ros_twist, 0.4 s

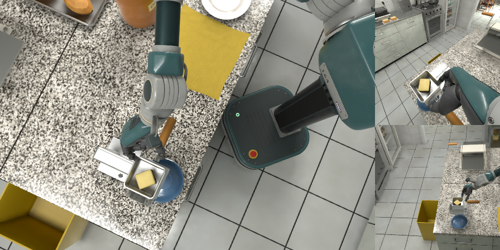R 558 5 1207, -6 58 -81, 93 -27 -26, 33, tips 15 14 125, 15 79 126, 6 44 74, -10 40 66, -22 40 59. Camera 481 68 2055, -5 -12 -99, -94 35 0

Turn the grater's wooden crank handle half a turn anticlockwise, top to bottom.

twist: {linear: {x: -0.044, y: -0.054, z: -0.003}, angular: {x: 0.28, y: 0.40, z: -0.48}}
gripper: {position: 0.032}
thumb: {thumb_x: 0.000, thumb_y: 0.000, thumb_z: 0.000}
index: {index_x: 0.000, index_y: 0.000, index_z: 0.000}
middle: {middle_x: 0.000, middle_y: 0.000, middle_z: 0.000}
ring: {ring_x: 0.000, ring_y: 0.000, ring_z: 0.000}
little: {little_x: 0.000, little_y: 0.000, little_z: 0.000}
